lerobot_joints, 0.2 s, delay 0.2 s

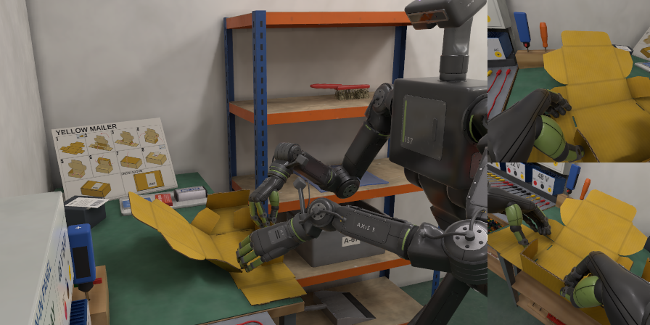R joints 15 22 -13 116 34 -81 21, 467 -141 59, -3 31 -95, 98 18 3, 0, tips 16 40 125, 21 52 126, 5 51 124, -12 48 121, -28 49 109. L joints 49 31 -69 98 26 -44 90, 542 -6 53, 9 -64 -77, -100 -8 -5, 65, tips 14 -5 125, 21 -86 126, 4 -84 125, -12 -86 122, -27 -84 109. Torso joints 456. Base. Camera 820 931 556, -25 -93 -27, -96 26 -3
{"right_j1.pos": 14.9, "right_j2.pos": 22.1, "right_j3.pos": -13.3, "right_j4.pos": 116.0, "right_j5.pos": 34.2, "right_j6.pos": -80.6, "right_j7.pos": 21.5, "right_grip.pos": 0, "right_thumb_x.pos": 15.8, "right_thumb_y.pos": 40.0, "right_thumb_z.pos": 124.6, "right_index_x.pos": 21.1, "right_index_y.pos": 52.0, "right_index_z.pos": 126.2, "right_middle_x.pos": 5.1, "right_middle_y.pos": 50.9, "right_middle_z.pos": 123.8, "right_ring_x.pos": -12.0, "right_ring_y.pos": 48.3, "right_ring_z.pos": 121.4, "right_little_x.pos": -28.0, "right_little_y.pos": 49.4, "right_little_z.pos": 109.5, "left_j1.pos": 48.6, "left_j2.pos": 30.8, "left_j3.pos": -69.1, "left_j4.pos": 97.6, "left_j5.pos": 25.5, "left_j6.pos": -44.0, "left_j7.pos": 89.7, "left_grip.pos": 67, "left_thumb_x.pos": 13.6, "left_thumb_y.pos": -5.3, "left_thumb_z.pos": 124.7, "left_index_x.pos": 20.9, "left_index_y.pos": -85.6, "left_index_z.pos": 125.8, "left_middle_x.pos": 4.0, "left_middle_y.pos": -84.3, "left_middle_z.pos": 125.3, "left_ring_x.pos": -12.2, "left_ring_y.pos": -85.8, "left_ring_z.pos": 121.6, "left_little_x.pos": -27.2, "left_little_y.pos": -84.3, "left_little_z.pos": 109.3, "t1.pos": 455.7, "forward.pos": 0.0, "left.pos": 0.0, "turn_left.pos": 0.0}

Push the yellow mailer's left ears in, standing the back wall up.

{"right_j1.pos": 15.0, "right_j2.pos": 22.1, "right_j3.pos": -13.4, "right_j4.pos": 116.1, "right_j5.pos": 34.2, "right_j6.pos": -80.8, "right_j7.pos": 21.6, "right_grip.pos": 0, "right_thumb_x.pos": 21.1, "right_thumb_y.pos": 83.3, "right_thumb_z.pos": 98.1, "right_index_x.pos": 18.2, "right_index_y.pos": 25.0, "right_index_z.pos": 112.4, "right_middle_x.pos": 5.1, "right_middle_y.pos": 44.0, "right_middle_z.pos": 120.4, "right_ring_x.pos": -11.1, "right_ring_y.pos": 41.9, "right_ring_z.pos": 118.0, "right_little_x.pos": -27.9, "right_little_y.pos": 49.3, "right_little_z.pos": 109.5, "left_j1.pos": 54.2, "left_j2.pos": 24.6, "left_j3.pos": -72.4, "left_j4.pos": 90.8, "left_j5.pos": 39.7, "left_j6.pos": -44.7, "left_j7.pos": 82.1, "left_grip.pos": 63, "left_thumb_x.pos": 15.0, "left_thumb_y.pos": -7.3, "left_thumb_z.pos": 124.5, "left_index_x.pos": 20.8, "left_index_y.pos": -76.1, "left_index_z.pos": 125.3, "left_middle_x.pos": 4.0, "left_middle_y.pos": -77.8, "left_middle_z.pos": 125.3, "left_ring_x.pos": -12.2, "left_ring_y.pos": -78.3, "left_ring_z.pos": 121.6, "left_little_x.pos": -27.2, "left_little_y.pos": -80.2, "left_little_z.pos": 109.3, "t1.pos": 455.7, "forward.pos": 0.0, "left.pos": 0.0, "turn_left.pos": 0.0}
